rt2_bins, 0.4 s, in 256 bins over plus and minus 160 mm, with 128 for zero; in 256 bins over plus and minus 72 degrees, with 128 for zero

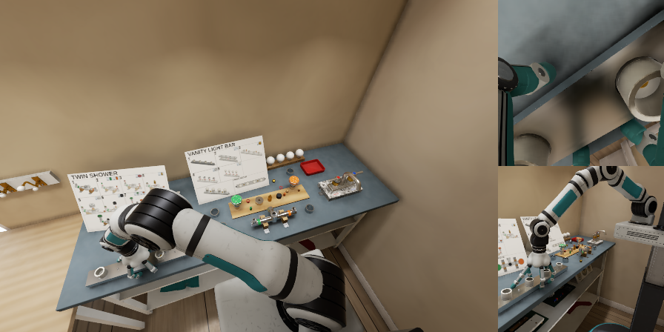R 412 501 24, 0 -4 -100, -100 1 0, 81, tips 0 -48 147, 109 -36 132, 28 40 147, -29 40 147, -113 -37 129. Base. Camera 19 166 910, 66 -21 -72, -30 -95 0

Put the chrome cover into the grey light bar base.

0 128 128 132 128 128 128 124 128 128 128 128 128 128 128 128 128 128 128 128 127 128 127 128 128 128
